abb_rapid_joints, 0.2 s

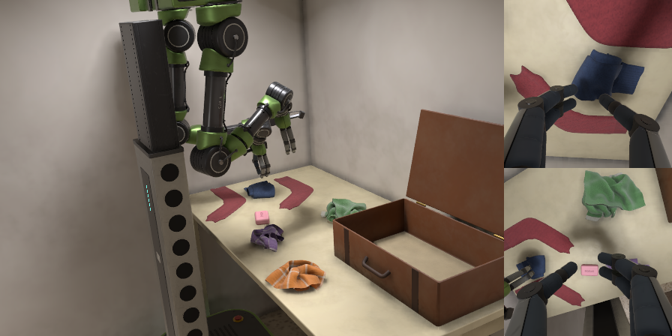R joints -15 -21 142 31 -89 127, 347 -97 291, 17 1 -98, -30 -95 -6, 30, tips 0 -24 145, 12 23 146, -12 23 146. L joints -22 -15 109 -40 -105 -73, 356 188 114, 6 1 -100, -1 100 1, 32, tips 0 25 145, 12 -23 146, -12 -24 146. Torso joints 761. Base. Camera -497 -1692 815, 38 87 -31, 90 -42 -9
T_ROB_R: MoveAbsJ [-14.7,-20.7,142.5,31.0,-88.7,127.5], vmax, fine, tool0;
T_ROB_R: g_MoveTo 30.0;
T_ROB_R: Set_thumb [0.0,-24.3,145.4];
T_ROB_R: Set_index [11.5,22.6,146.4];
T_ROB_R: Set_middle [-11.5,23.0,146.1];
T_ROB_L: MoveAbsJ [-21.7,-15.0,108.9,-39.6,-104.8,-73.3], vmax, fine, tool0;
T_ROB_L: g_MoveTo 31.7;
T_ROB_L: Set_thumb [0.0,25.0,145.3];
T_ROB_L: Set_index [11.5,-23.4,146.5];
T_ROB_L: Set_middle [-11.5,-24.2,146.5];
Set_torso [761.0];
Set_base [0.0,0.0,0.0];

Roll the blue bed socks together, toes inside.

T_ROB_R: g_MoveTo 30.2;
T_ROB_R: Set_thumb [0.0,-24.7,145.6];
T_ROB_R: Set_middle [-11.5,23.1,146.1];
T_ROB_L: MoveAbsJ [-24.8,-14.0,104.3,-43.1,-102.4,-73.9], vmax, fine, tool0;
T_ROB_L: g_MoveTo 45.9;
T_ROB_L: Set_thumb [0.0,32.9,145.3];
T_ROB_L: Set_index [11.5,-32.4,146.4];
T_ROB_L: Set_middle [-11.5,-32.2,146.5];
Set_base [0.0,0.1,0.0];
